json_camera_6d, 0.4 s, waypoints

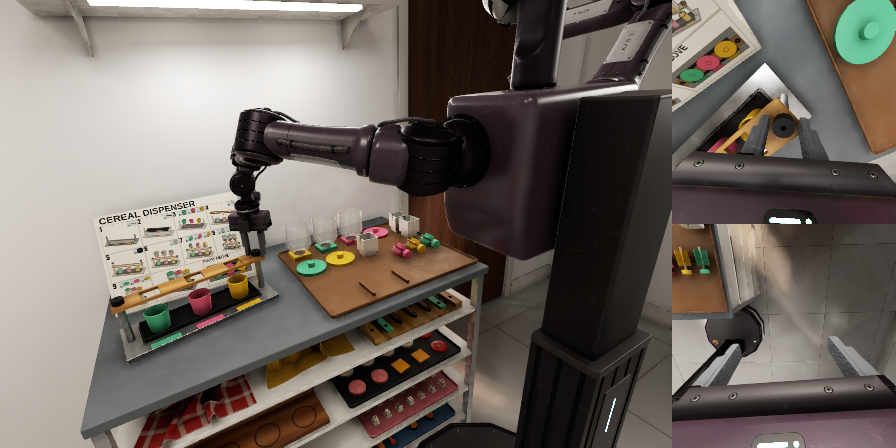R 629 -319 1081, 8 93 36, 85 -25 46, 110. L -239 80 1002, 8 93 36, 98 -1 -18, 36. Base. Camera 1355, -8 -93 -36
{"right": {"position": [0.629, -0.319, 1.081], "rotation": [-0.515, -0.274, 0.812, 0.854, -0.250, 0.457], "gripper": 0.110}, "left": {"position": [-0.239, 0.080, 1.002], "rotation": [0.161, -0.371, 0.914, 0.984, -0.015, -0.180], "gripper": 0.036}, "base": [0.000, 0.000, 0.000]}

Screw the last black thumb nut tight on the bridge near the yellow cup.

{"right": {"position": [0.630, -0.319, 1.081], "rotation": [-0.513, -0.272, 0.814, 0.854, -0.252, 0.455], "gripper": 0.110}, "left": {"position": [-0.239, 0.080, 1.001], "rotation": [-0.614, -0.240, 0.752, 0.785, -0.282, 0.551], "gripper": 0.036}, "base": [0.000, 0.000, 0.000]}
